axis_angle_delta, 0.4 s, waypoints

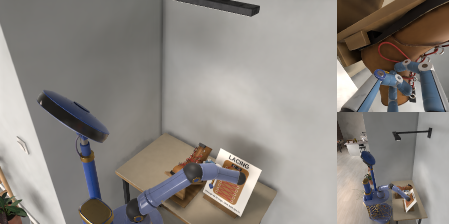R 526 -74 963, 1 95 -31, 2 31 95, 18, tips 0 27 98, 11 6 133, -10 6 132. Base. Camera -517 -618 2174, 65 50 -57, 62 -79 2

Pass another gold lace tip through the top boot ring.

position: -0.8 -0.2 0.0; gripper: 1.8; thumb: 0.0 0.0 0.1; index: 0.0 0.0 0.0; middle: 0.0 0.0 0.0
base: 0.0 0.0 0.0
